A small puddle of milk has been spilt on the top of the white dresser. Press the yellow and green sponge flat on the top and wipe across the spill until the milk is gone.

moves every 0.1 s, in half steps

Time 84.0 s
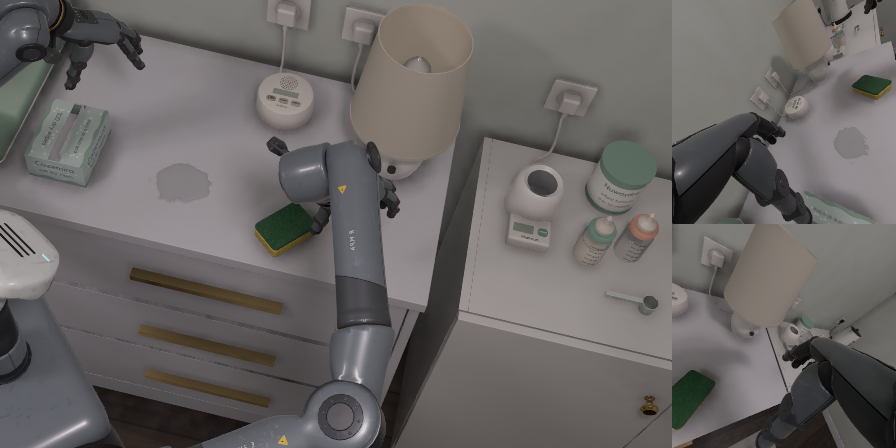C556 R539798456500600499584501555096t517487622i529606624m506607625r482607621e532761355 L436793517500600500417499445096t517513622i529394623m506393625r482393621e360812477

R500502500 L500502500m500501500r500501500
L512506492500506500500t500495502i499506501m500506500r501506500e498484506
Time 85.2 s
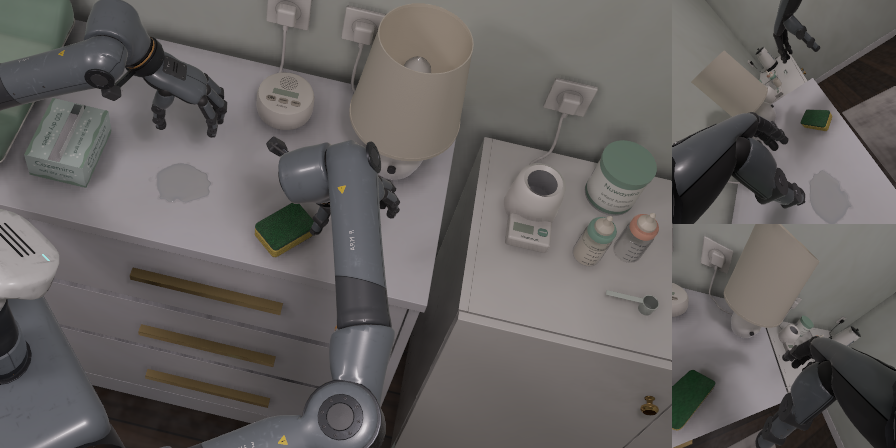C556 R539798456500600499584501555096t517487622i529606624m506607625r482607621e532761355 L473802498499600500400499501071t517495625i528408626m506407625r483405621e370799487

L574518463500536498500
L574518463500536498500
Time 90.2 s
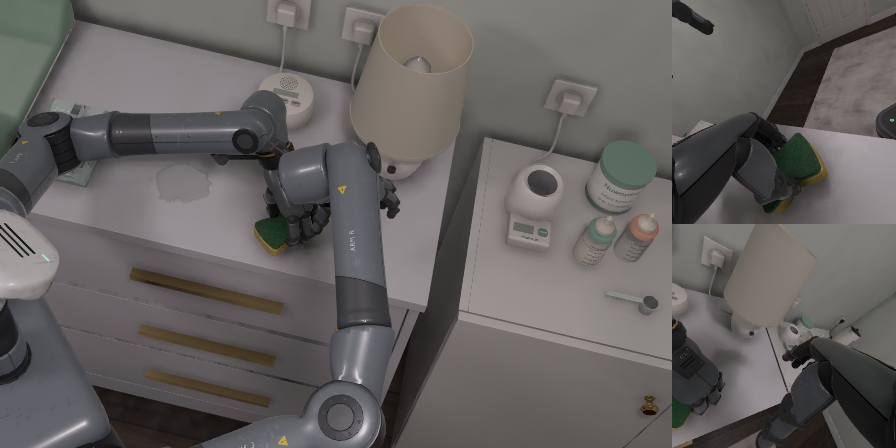C556 R539798456500600499584501555096t517487622i529606624m506607625r482607621e533761355 L516843477500600500437500578038t517482624i526427625m506427624r485431621e417813490

L498500502
L488482506i500503500
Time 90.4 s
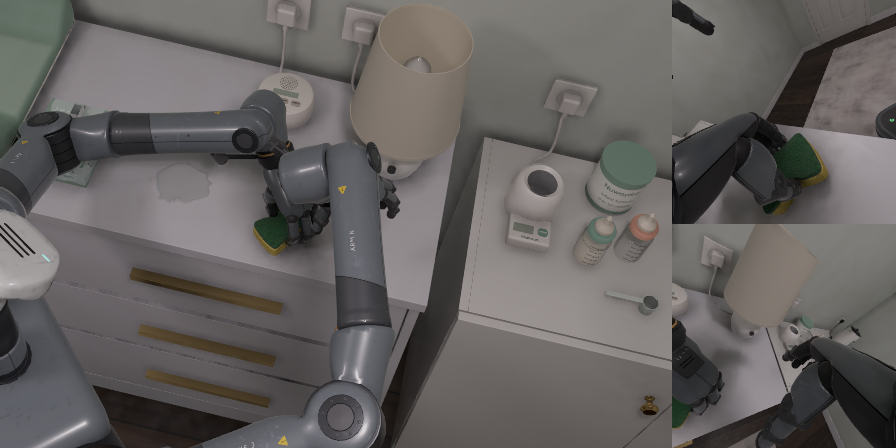C556 R539798456500600499584501555096t517487622i529606624m506607625r482607621e532761355 L515843477500600500437500578039t517483624i526427625m506427625r485431621e416813490

L474464511
L449462522
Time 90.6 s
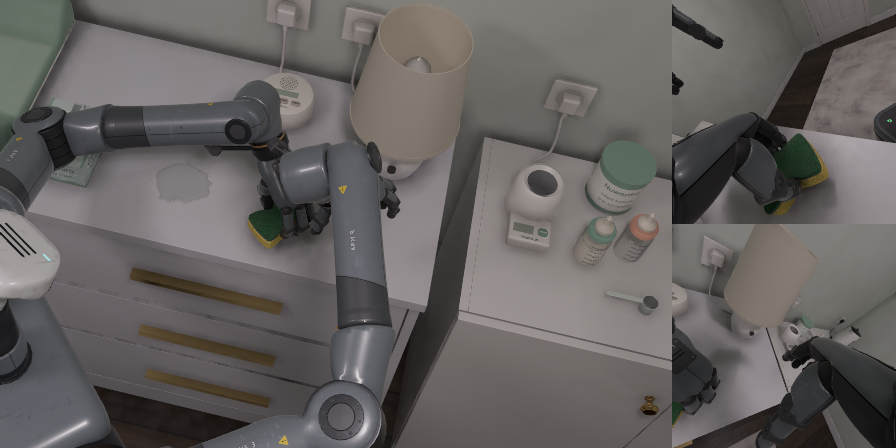C556 R539798456499600499584501555096t517487622i529606624m506607625r482607621e532761355 L512838479500600500437500578040t517483624i526426625m506427625r485431621e414812491

L427472531
L415486535t499493500
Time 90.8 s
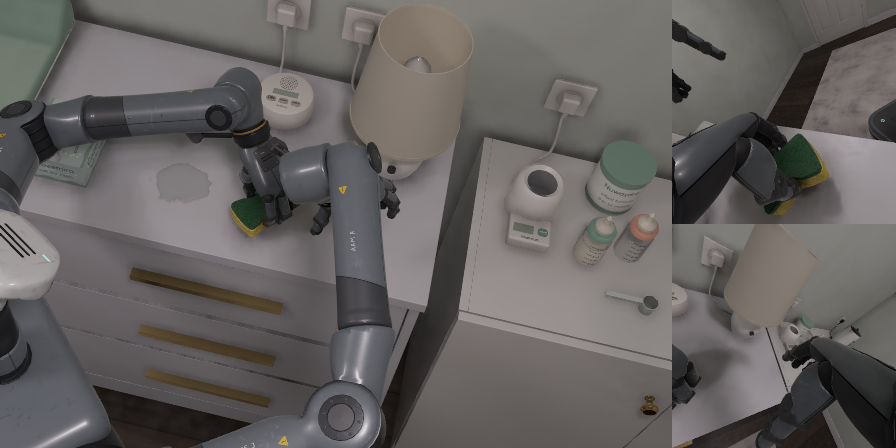C556 R539798456500600500584501555096t517487622i529606624m506607625r482607621e533761355 L503835483500600500437500577040t517483624i526426625m506427625r485431621e407810492

L412502537
L421526535
